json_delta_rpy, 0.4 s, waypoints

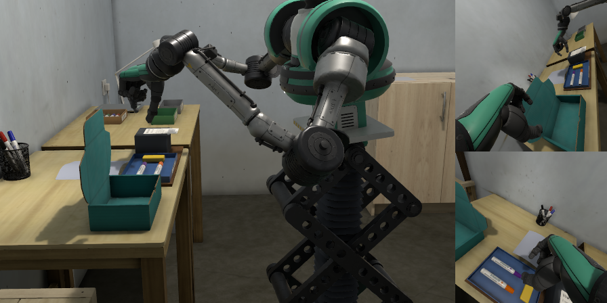R 499 -297 202, -6 31 -95, 100 0 -6, 18, tips 15 24 125, 15 70 126, 6 44 74, -10 41 66, -22 39 60. L 486 165 286, 20 -28 -94, -54 77 -35, 30, tips 15 -15 125, 16 -78 125, 6 -44 74, -10 -40 66, -22 -39 59. Base. Camera 434 1379 520, -11 -96 -27, -99 12 -2

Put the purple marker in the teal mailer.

{"right": {"position": {"x": 1.1, "y": 0.2, "z": -0.9}, "rotation": {"roll": -0.5, "pitch": 0.4, "yaw": 0.0}, "thumb": {"thumb_x": -0.2, "thumb_y": -0.3, "thumb_z": 0.0}, "index": {"index_x": -0.2, "index_y": -0.2, "index_z": -0.2}, "middle": {"middle_x": -0.1, "middle_y": 0.1, "middle_z": -0.5}, "ring": {"ring_x": -0.1, "ring_y": -0.8, "ring_z": 0.0}, "little": {"little_x": 0.9, "little_y": 0.2, "little_z": -0.7}}, "left": {"position": {"x": 1.8, "y": 0.5, "z": -1.5}, "rotation": {"roll": -0.1, "pitch": 0.0, "yaw": 0.2}, "thumb": {"thumb_x": 0.1, "thumb_y": 0.3, "thumb_z": 0.0}, "index": {"index_x": 0.0, "index_y": -0.2, "index_z": 0.0}, "middle": {"middle_x": 0.0, "middle_y": 0.0, "middle_z": -0.1}, "ring": {"ring_x": 0.0, "ring_y": -0.1, "ring_z": -0.2}, "little": {"little_x": 0.2, "little_y": 0.0, "little_z": -0.1}}, "base": {"forward": 41.3, "left": 89.2, "turn_left": -5.2}}
